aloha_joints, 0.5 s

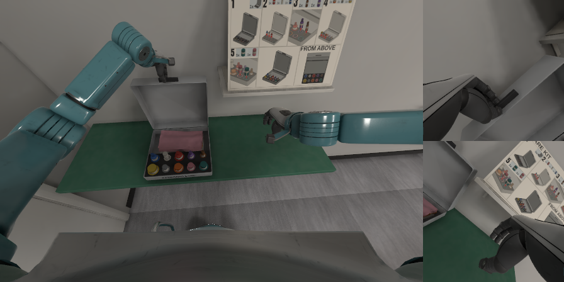R joints 98 58 -114 134 -154 69 -86, 455 -213 264, 20 1 -98, 98 1 20, 49, tips 15 15 125, 21 79 125, 4 79 125. L joints 70 25 -50 81 29 -78 43, 662 191 347, 19 1 -98, -98 -8 -19, 3, tips 15 -38 123, 21 -56 125, 4 -57 125. Torso joints 395. Base. Camera 114 0 662, 59 0 -81, 0 -100 0
[1.226, 0.444, -0.866, 1.410, 0.501, -1.364, 0.746, 0.04, 0.015, -0.038, 0.123, 0.021, -0.056, 0.125, 0.004, -0.057, 0.125, 1.717, 1.011, -1.991, 2.334, -2.685, 1.211, -1.501, 0.51, 0.015, 0.015, 0.125, 0.021, 0.079, 0.125, 0.004, 0.079, 0.125, 0.395, 0.000, 0.000, 0.000]

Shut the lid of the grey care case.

[1.094, 0.557, -0.865, 1.744, 0.374, -1.416, 0.891, 0.00, 0.017, -0.049, 0.119, 0.020, -0.047, 0.121, 0.004, -0.053, 0.123, 1.717, 1.011, -1.991, 2.335, -2.685, 1.212, -1.500, 0.51, 0.015, 0.015, 0.125, 0.021, 0.079, 0.125, 0.004, 0.079, 0.125, 0.395, 0.000, 0.000, 0.000]
